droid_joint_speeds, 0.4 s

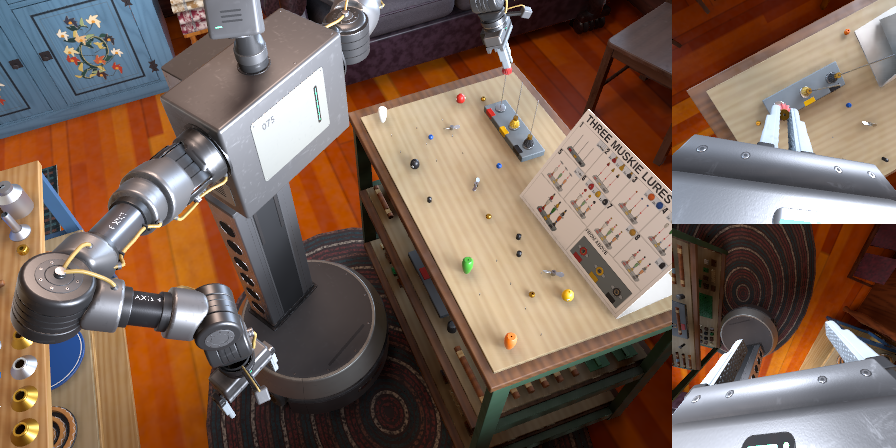R joints -41 122 21 131 -56 3 149, 365 -431 241, 0 0 -100, 0 -100 0, 110. L joints 89 116 -97 103 -60 -3 -85, 258 722 215, 36 12 -92, 31 -95 0, 13. Torso joints 807. Base. Camera 857 -604 1355, -44 41 -80, 76 64 -9

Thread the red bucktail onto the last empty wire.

[-0.01, 0.00, 0.00, -0.01, 0.00, 0.00, -0.01, 0.00, 0.14, -0.15, -0.82, -0.20, 0.69, -0.08, -0.12, 1.00, 0.002, 0.000, 0.000, 0.000]
